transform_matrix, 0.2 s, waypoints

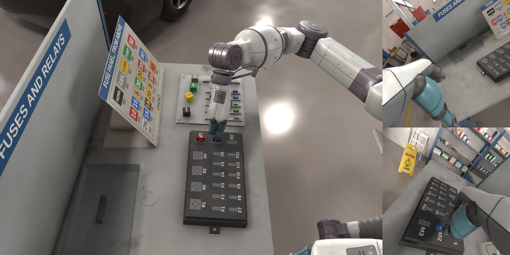R 663 -239 84, 2 9 -100, 22 97 9, 0, tips 20 45 152, 25 72 154, 9 55 79. L 501 248 288, 0 0 -100, -100 0 0, 119, tips 22 14 152, 30 -130 154, 6 -130 154. Camera 740 411 905, 1 -63 -77, -100 -4 1
right matrix: -0.976 0.216 0.019 0.663 0.217 0.972 0.087 -0.239 0.000 0.090 -0.996 0.084; gripper: 0.000; thumb: 0.020 0.045 0.152; index: 0.025 0.072 0.154; middle: 0.009 0.055 0.079
left matrix: 0.000 -1.000 0.000 0.501 -1.000 0.000 0.000 0.248 0.000 0.000 -1.000 0.288; gripper: 0.119; thumb: 0.022 0.014 0.152; index: 0.030 -0.130 0.154; middle: 0.006 -0.130 0.154

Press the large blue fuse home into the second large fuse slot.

right matrix: -0.976 0.216 0.018 0.663 0.217 0.972 0.087 -0.239 0.001 0.089 -0.996 0.092; gripper: 0.003; thumb: 0.021 0.041 0.153; index: 0.024 0.075 0.155; middle: 0.009 0.054 0.086
left matrix: 0.001 -1.000 0.001 0.501 -1.000 -0.001 0.000 0.247 0.000 -0.001 -1.000 0.288
